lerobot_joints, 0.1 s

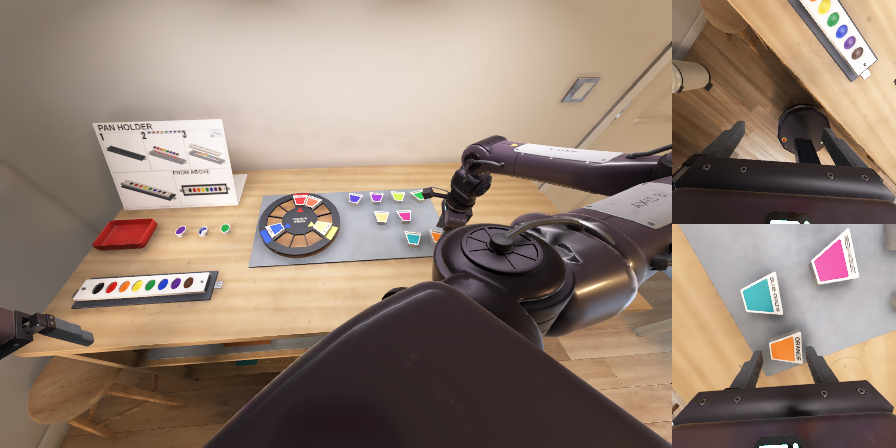R joints 72 119 -97 103 -66 3 -138, 190 -601 54, 0 0 -100, 53 -85 0, 61. L joints 136 44 -132 111 -73 27 149, 454 235 227, 0 0 -100, 0 -100 0, 110. Torso joints 766. Base. Head -44 50. Camera 109 -55 622, 46 -44 -77, -69 -72 0
{"right_j1.pos": 72.3, "right_j2.pos": 119.4, "right_j3.pos": -97.1, "right_j4.pos": 102.9, "right_j5.pos": -65.9, "right_j6.pos": 3.4, "right_j7.pos": -137.9, "right_grip.pos": 55, "left_j1.pos": 136.2, "left_j2.pos": 44.4, "left_j3.pos": -131.5, "left_j4.pos": 111.3, "left_j5.pos": -72.9, "left_j6.pos": 26.8, "left_j7.pos": 149.2, "left_grip.pos": 100, "t1.pos": 765.5, "forward.pos": 0.0, "left.pos": 0.0, "turn_left.pos": 0.0, "pan.pos": -43.9, "tilt.pos": 50.1}

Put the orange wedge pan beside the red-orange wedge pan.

{"right_j1.pos": 72.2, "right_j2.pos": 119.0, "right_j3.pos": -97.6, "right_j4.pos": 102.6, "right_j5.pos": -65.3, "right_j6.pos": 3.4, "right_j7.pos": -137.9, "right_grip.pos": 55, "left_j1.pos": 136.2, "left_j2.pos": 44.4, "left_j3.pos": -131.5, "left_j4.pos": 111.3, "left_j5.pos": -72.9, "left_j6.pos": 26.8, "left_j7.pos": 149.2, "left_grip.pos": 100, "t1.pos": 765.5, "forward.pos": 0.0, "left.pos": 0.0, "turn_left.pos": 0.0, "pan.pos": -43.9, "tilt.pos": 50.1}
